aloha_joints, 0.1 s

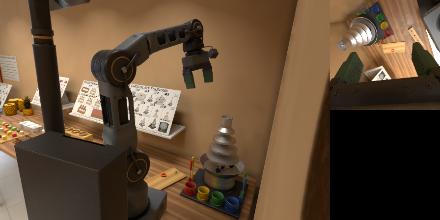R joints 25 -14 89 -13 96 -88, 318 -166 618, 3 -26 -97, -87 47 -16, 94. Torso joints 580. Base. Camera -445 -320 727, 90 34 -28, 37 -93 4
[0.438, -0.241, 1.550, -0.223, 1.684, -1.544, 1.00, 0.580, 0.000, 0.000, 0.000]

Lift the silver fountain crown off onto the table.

[0.435, -0.233, 1.545, -0.224, 1.683, -1.540, 1.00, 0.580, 0.022, 0.000, -0.028]
